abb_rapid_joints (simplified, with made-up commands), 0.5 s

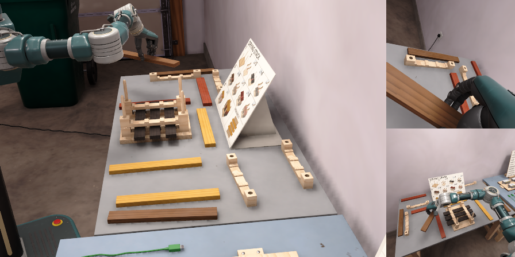R joints 95 38 -89 100 71 -62 40, 598 -22 205, 1 1 -100, 88 47 2, 32, tips 15 24 124, 24 71 125, 7 71 125, -10 42 56, -22 42 51. Torso joints 660. Base. Camera -35 -1748 796, 39 80 -46, 89 -45 -5
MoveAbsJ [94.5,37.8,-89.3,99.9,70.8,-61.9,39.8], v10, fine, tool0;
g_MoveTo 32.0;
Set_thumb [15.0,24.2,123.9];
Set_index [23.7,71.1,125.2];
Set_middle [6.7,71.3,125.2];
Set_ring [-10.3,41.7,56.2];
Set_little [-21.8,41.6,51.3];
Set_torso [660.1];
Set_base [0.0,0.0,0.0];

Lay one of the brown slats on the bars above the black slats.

MoveAbsJ [96.3,51.6,-91.7,116.9,61.5,-72.9,64.6], v300, fine, tool0;
g_MoveTo 16.9;
Set_thumb [17.5,52.7,114.4];
Set_index [21.8,56.1,121.2];
Set_middle [5.4,57.3,120.2];
Set_ring [-10.4,42.7,55.8];
Set_little [-21.2,40.9,51.7];
